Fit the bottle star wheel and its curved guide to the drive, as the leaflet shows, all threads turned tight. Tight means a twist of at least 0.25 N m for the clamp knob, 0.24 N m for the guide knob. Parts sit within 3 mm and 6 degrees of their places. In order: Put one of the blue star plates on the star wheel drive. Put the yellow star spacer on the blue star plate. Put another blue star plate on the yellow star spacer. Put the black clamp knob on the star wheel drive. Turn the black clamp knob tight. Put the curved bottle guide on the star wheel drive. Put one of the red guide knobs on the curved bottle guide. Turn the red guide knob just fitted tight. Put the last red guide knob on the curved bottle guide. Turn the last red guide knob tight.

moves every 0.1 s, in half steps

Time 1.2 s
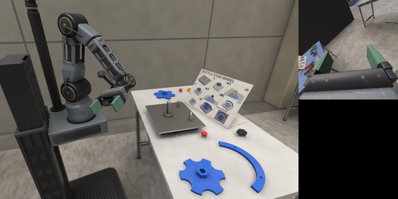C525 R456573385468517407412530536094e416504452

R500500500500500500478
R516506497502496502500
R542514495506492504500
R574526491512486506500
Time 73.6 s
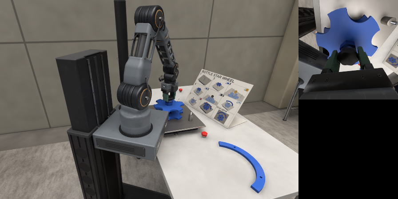C525 R530611486500600499585501553049e500497439

R500500500503616500500
R500500500503612500500
R500500500503602500500
R500500500501588499510
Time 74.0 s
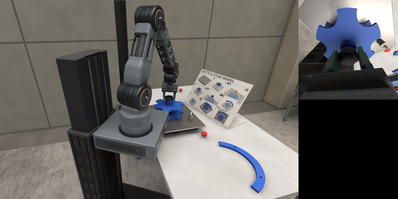C525 R530611486500600500597500477049e500497439

R500500500501556499500
R500500500500524500500
hold
hold
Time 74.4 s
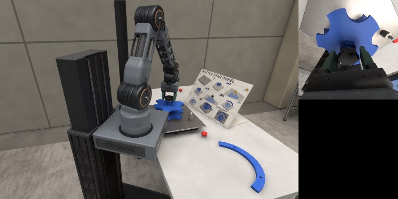C525 R530611486500600500592500460059e500497439

hold
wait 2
R500500500501466499500
R500500500501430499500
R499500499500406500500
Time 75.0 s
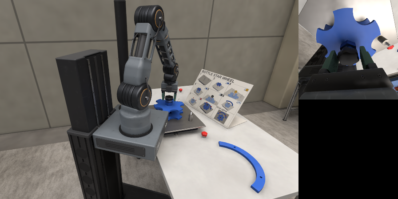C525 R530611486500600500599500484059e499497439

R501498499500392500500
R501498499499384499500
R500500500499384499500
R499500501500384500500
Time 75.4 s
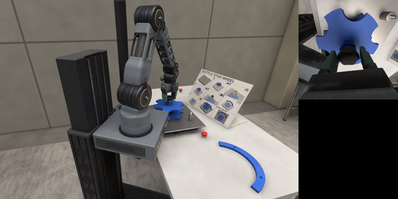C525 R530611486500600500579500562059e499497438

R500500500500384500500
R501500499499384499500
R500500500499384499500
R500500500500384500500
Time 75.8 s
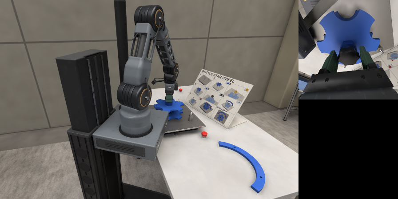C525 R530611486500600500505500600059e499497439

R500500500500384500500
R500500500500384500500
R500500500499382499500
R500500500499382499500
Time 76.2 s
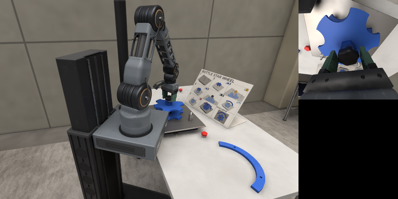C525 R530611486500600500427500568059e500497439

R499500499500384500500
R500500500500384500500
R501500499501384499500
R500500500500384497500
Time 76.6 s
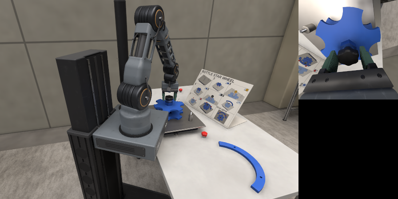C525 R530611486500600500400500500059e500497438

R500500500499384499500
R500500500499382499500
R500500500500384500500
R500498500500384500500
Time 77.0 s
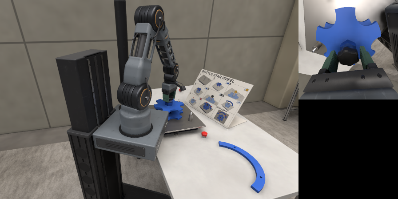C525 R530611486500600500444500417059e500497439

R500498500499384499500
R500500500499384499500
R499500499500386500500
R500500500500398500500
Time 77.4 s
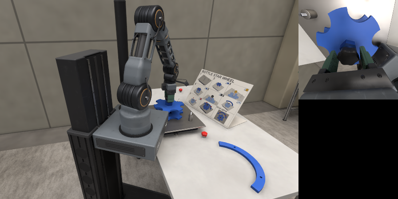C525 R530611486500600500515500401059e499497439

R501500499501416499484
R500500500500452500500
R500500500500482500500
R500500500
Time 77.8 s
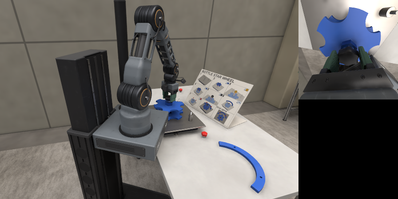C525 R530611486500600500561500421050e500497439

hold
hold
R500500500500502500492
hold
hold
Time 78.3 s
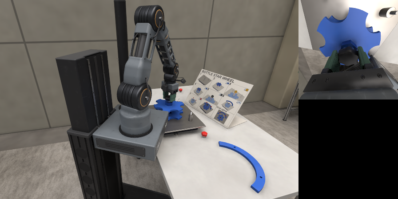C525 R530611486500600500561500421049e499497439

R500500500500536500500
R500500500500572500500
R500500500500596500500
R500500500501608501500
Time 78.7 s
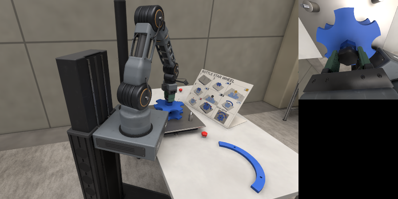C525 R530611486500600500521500402049e499497439

R500500500501614501500
R500500500501616501500
R500500500501616501500
R500500500501616501500
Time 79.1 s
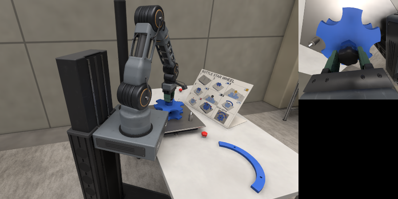C525 R530611486500600499440500420049e499497439

R500500500501616501500
R500500500503614500500
R500500500503614500500
R500500500503616500500
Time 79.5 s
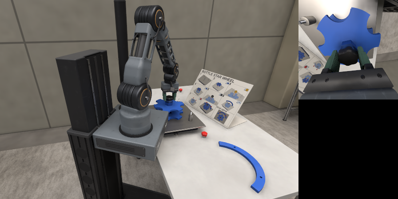C525 R530611486500600499402500481049e500497439

R500500500501616501500
R500500500501614501500
R500500500501614501500
R500500500501616501500
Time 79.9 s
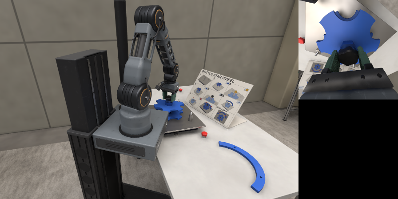C525 R530611486500600500428500569049e500497439

R500500500501616501500
R500500500501616501500
R500500500501614501500
R500500500503614500500
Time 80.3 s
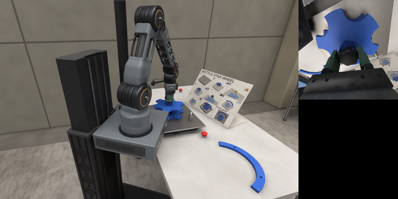C525 R530611486500600499495501600049e500497439

R500500500503616500500
R500500500503616500500
R500500500503614500500
R500500500503614500500
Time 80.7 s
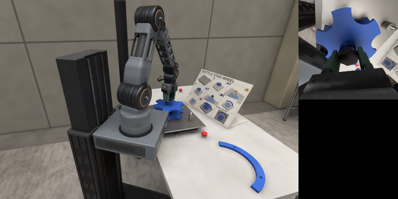C525 R530611486500600499578501562049e500498439

R500500500503616500500
R500500500503614500500
R500500500501604499500
R500500500501586499510
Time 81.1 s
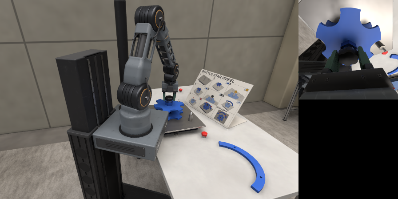C525 R530611486500600500599500485049e500498439

R500500500501554499500
R500500500500524500500
hold
hold
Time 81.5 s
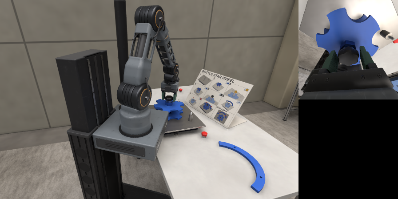C525 R530611486500600500592500461059e500498439

hold
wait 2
R500500500501466499500
R500500500501430499500
R499500499500404500500
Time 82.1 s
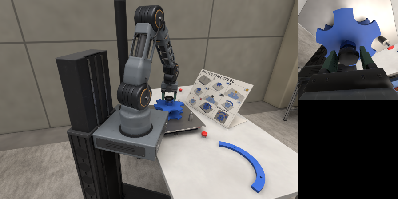C525 R530611486500600500599500484059e500497439

R500500500499390499500
R501500499499384499500
R500500500500384500500
R500500500500384500500
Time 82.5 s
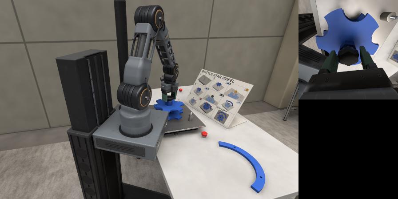C525 R530611486500600500578500562059e500497439

R500500500500382500500
R500500500499382499500
R500500500499384499500
R500500500500384500500
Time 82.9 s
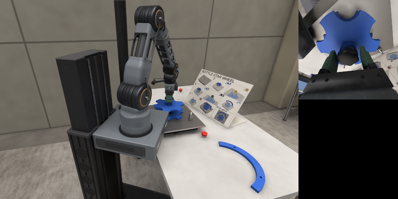C525 R530611486500600500513500599059e500497439

R501500499500382500500
R501500499500382500500
R500498500499384499500
R500498500500384497500
